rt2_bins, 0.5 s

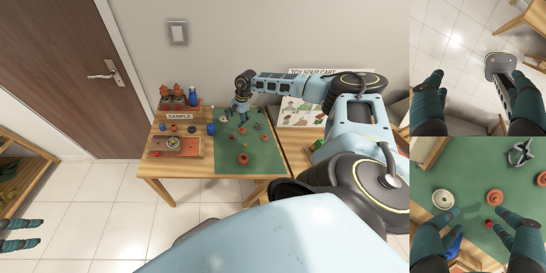R 483 -414 79, 0 0 -100, -96 -29 0, 58, tips 19 -37 131, 19 37 131, -19 37 131, -19 -37 131. L 292 330 259, 0 0 -100, 0 -100 0, 112, tips 19 66 131, 19 -66 131, -19 -66 131, -19 66 131. Base. Head -28 53. Camera 118 -35 593, 53 -29 -80, -47 -88 0

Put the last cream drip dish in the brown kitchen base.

0 127 128 129 128 127 128 120 128 128 128 128 128 128 128 128 128 128 128 128 127 128 128 128 127 128 0 128 128 128 128 128 128 128 128 128 128 128 128 168 132 127 128 128
